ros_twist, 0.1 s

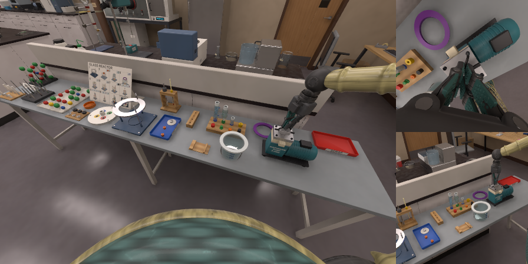R 654 -450 207, -1 6 -100, -94 -33 -1, 4. Base. Head 0 46. Camera 131 0 694, 70 0 -72, 0 -100 0

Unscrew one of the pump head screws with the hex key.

twist: {linear: {x: -0.058, y: -0.048, z: 0.001}, angular: {x: -0.02, y: 0.01, z: 2.00}}
gripper: {position: 0.000}
cmd_vel: {linear: {x: 0.000, y: 0.000}, angular: {z: 0.00}}
head: {pan: 0.00, tilt: 0.00}
